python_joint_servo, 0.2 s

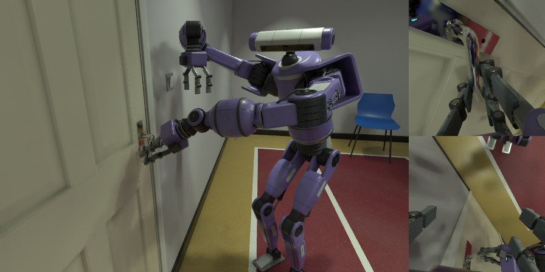R joints 135 83 -79 113 -64 99 -119, 495 -180 1169, 0 0 -100, 0 100 0, 128. L joints 103 51 -79 90 -130 28 -11, 769 -83 974, 61 -57 -54, -72 -13 -68, 14. Torso joints 416. Camera 1035 739 1318, -51 -80 -32, -84 54 -1
right.servo_j([2.360, 1.453, -1.386, 1.966, -1.113, 1.720, -2.079])
right.gripper.move(0.128)
left.servo_j([1.804, 0.888, -1.385, 1.567, -2.269, 0.493, -0.192])
left.gripper.move(0.014)
torso.move(0.416)

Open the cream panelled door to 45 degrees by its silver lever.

right.servo_j([2.360, 1.456, -1.385, 1.969, -1.112, 1.720, -2.078])
left.servo_j([1.799, 0.901, -1.391, 1.584, -2.237, 0.470, -0.204])
left.gripper.move(0.001)
